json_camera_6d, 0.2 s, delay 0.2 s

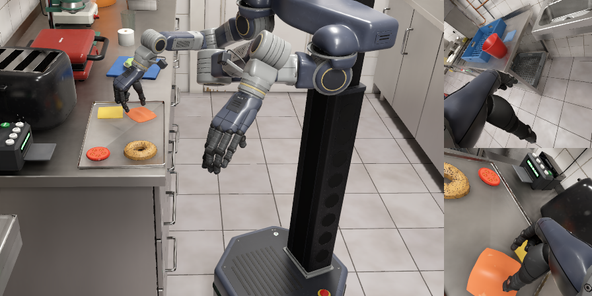R -316 -138 1756, -4 85 52, -80 28 -52, 45, tips 10 -11 122, 21 55 126, 6 44 74, -10 40 66, -21 39 59. L 8 12 1119, -4 85 53, 65 -38 66, 96, tips 15 12 123, 21 -106 124, 4 -106 125, -13 -107 122, -28 -104 102. Base. Camera 861, 4 -85 -53
{"right": {"position": [-0.316, -0.138, 1.756], "rotation": [0.594, 0.441, -0.673, -0.804, 0.282, -0.524], "gripper": 0.045, "thumb": [0.010, -0.011, 0.122], "index": [0.021, 0.055, 0.126], "middle": [0.006, 0.044, 0.074], "ring": [-0.010, 0.040, 0.066], "little": [-0.021, 0.039, 0.059]}, "left": {"position": [0.008, 0.012, 1.119], "rotation": [-0.761, -0.365, 0.536, 0.647, -0.382, 0.660], "gripper": 0.096, "thumb": [0.015, 0.012, 0.123], "index": [0.021, -0.106, 0.124], "middle": [0.004, -0.106, 0.125], "ring": [-0.013, -0.107, 0.122], "little": [-0.028, -0.104, 0.102]}, "base": [0.000, 0.000, 0.000]}

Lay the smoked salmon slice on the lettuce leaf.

{"right": {"position": [-0.315, -0.113, 1.768], "rotation": [0.550, 0.461, -0.696, -0.832, 0.234, -0.502], "gripper": 0.045, "thumb": [0.010, -0.011, 0.123], "index": [0.021, 0.055, 0.126], "middle": [0.006, 0.043, 0.074], "ring": [-0.010, 0.040, 0.067], "little": [-0.021, 0.039, 0.059]}, "left": {"position": [0.008, 0.011, 1.120], "rotation": [-0.761, -0.365, 0.536, 0.647, -0.382, 0.660], "gripper": 0.096, "thumb": [0.015, 0.012, 0.123], "index": [0.021, -0.106, 0.124], "middle": [0.004, -0.106, 0.125], "ring": [-0.013, -0.107, 0.122], "little": [-0.028, -0.104, 0.102]}, "base": [0.000, 0.000, 0.000]}
